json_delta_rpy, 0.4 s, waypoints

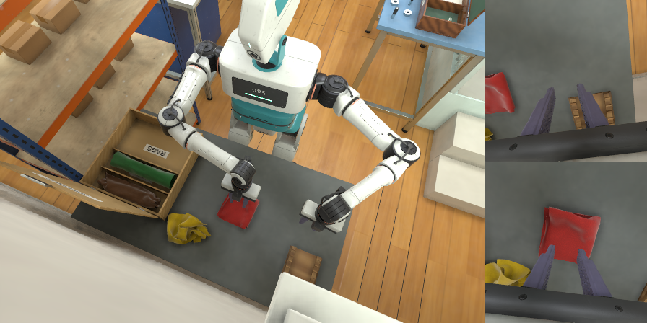R 476 39 905, 10 -6 -99, 4 100 -6, 42. L 475 313 942, -1 -10 -99, 12 99 -10, 42. Base. Camera 752 183 1983, -37 -16 -91, -35 94 -2

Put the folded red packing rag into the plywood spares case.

{"right": {"position": {"x": 1.6, "y": 61.0, "z": -59.1}, "rotation": {"roll": -5.9, "pitch": -0.2, "yaw": 0.3}}, "left": {"position": {"x": -0.3, "y": -1.0, "z": 0.0}, "rotation": {"roll": 0.2, "pitch": 0.0, "yaw": 0.0}}, "base": {"forward": 0.0, "left": -0.1, "turn_left": 0.0}}
